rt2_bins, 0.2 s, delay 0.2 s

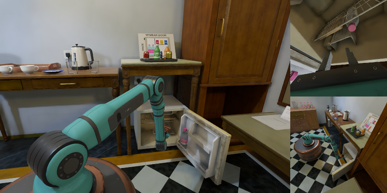R 991 95 296, 89 36 29, -45 82 36, 43. Base. Camera -82 -449 967, 77 55 -31, 58 -81 0

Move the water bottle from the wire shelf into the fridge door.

0 137 149 129 130 128 143 155 128 128 128
